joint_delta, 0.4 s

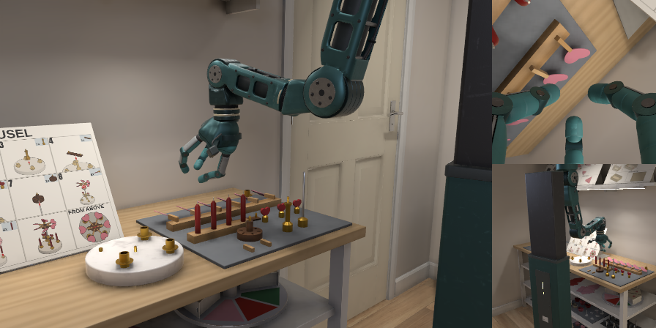R joints 2 8 98 -1 -106 -6, 511 -5 957, 63 4 -78, 78 6 63, 33, tips 0 -25 153, 22 12 152, -22 13 153. Torso joints 845. Base. Camera -190 739 1162, 59 -79 -18, -80 -60 0

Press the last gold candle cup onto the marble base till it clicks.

R575531474622507776500t500500500i500500500m500500500 B500500500
